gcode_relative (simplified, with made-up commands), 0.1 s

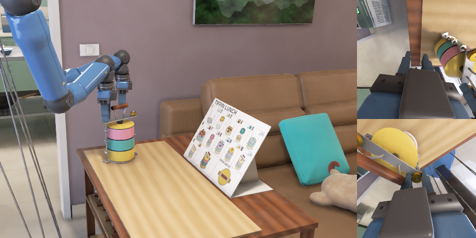R 396 116 1013, 0 0 -100, -42 -91 0, 28. L 518 299 1004, 0 1 -100, -19 -98 0, 32. Base. Camera 3 -1484 1539, 39 87 -31, 91 -40 3

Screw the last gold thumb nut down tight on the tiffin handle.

T1 G91 G1 X-0.1 Y0.1 Z-0.3 A0.0 B0.0 C9.6 S41.9
